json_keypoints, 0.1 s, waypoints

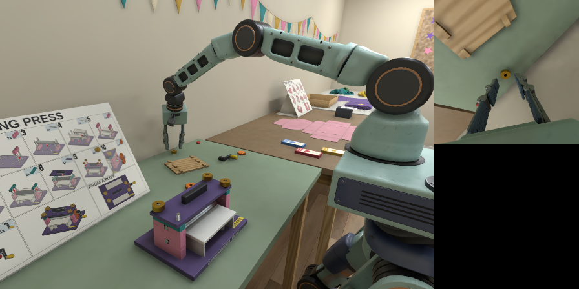R 772 -112 844, 27 -21 -94, 64 77 1, 45. Base. Camera 43 638 1203, 53 -79 -33, -83 -56 3
{"arm": {"points": [739.9, -86.5, 957.0, 751.1, -136.8, 843.8, 792.8, -86.9, 844.4]}, "base": [0.0, 0.0, 0.000]}

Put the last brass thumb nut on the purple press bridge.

{"arm": {"points": [739.8, -87.2, 941.5, 765.5, -119.8, 828.4, 778.5, -104.6, 828.8]}, "base": [-0.4, -0.8, -0.001]}
